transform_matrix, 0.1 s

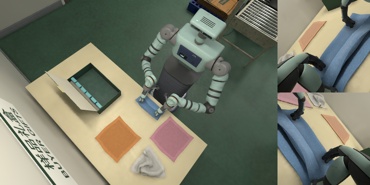R 483 -85 20, -7 -1 -100, 99 11 -7, 55, tips 12 6 104, 18 73 105, 4 73 105. L 489 90 19, -8 2 -100, -97 21 8, 55, tips 13 -5 104, 18 -73 105, 3 -73 105. Base. Camera 949 142 1257, -35 -22 -91, -65 75 7
right matrix: -0.113 0.991 -0.073 0.483 0.994 0.112 -0.009 -0.085 -0.001 -0.073 -0.997 0.020; gripper: 0.055; thumb: 0.012 0.006 0.104; index: 0.018 0.073 0.105; middle: 0.004 0.073 0.105
left matrix: -0.209 -0.975 -0.078 0.489 -0.978 0.208 0.017 0.090 0.000 0.080 -0.997 0.019; gripper: 0.055; thumb: 0.013 -0.005 0.104; index: 0.018 -0.073 0.105; middle: 0.003 -0.073 0.105
base: 0.000 0.000 0.000

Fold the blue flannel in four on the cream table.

right matrix: -0.113 0.991 -0.071 0.481 0.994 0.112 -0.014 -0.086 -0.006 -0.072 -0.997 0.018; gripper: 0.047; thumb: 0.013 0.015 0.104; index: 0.018 0.067 0.105; middle: 0.004 0.071 0.105
left matrix: -0.208 -0.976 -0.069 0.488 -0.978 0.207 0.020 0.090 -0.005 0.071 -0.997 0.018; gripper: 0.052; thumb: 0.013 -0.012 0.104; index: 0.018 -0.072 0.105
